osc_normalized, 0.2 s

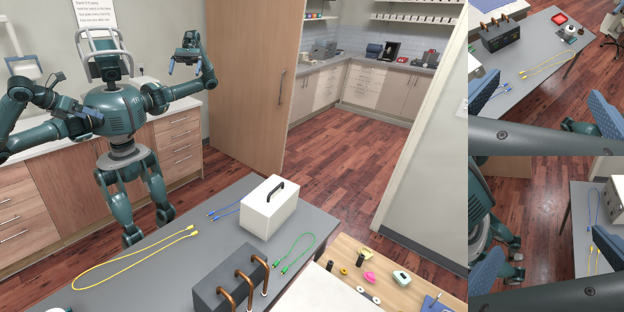R 316 -235 522, 6 78 -62, 97 11 22, 110. L 351 181 609, 44 -69 -58, -85 -53 -1, 110. Base. Camera 1259 -577 899, -53 66 -53, 77 64 2

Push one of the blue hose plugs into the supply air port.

[0.000, 0.000, 0.000, 0.000, 0.000, 0.000, -1.00, 0.000, 0.000, 0.000, 0.000, 0.000, 0.000, -1.00, 0.143, 0.137, -0.150]
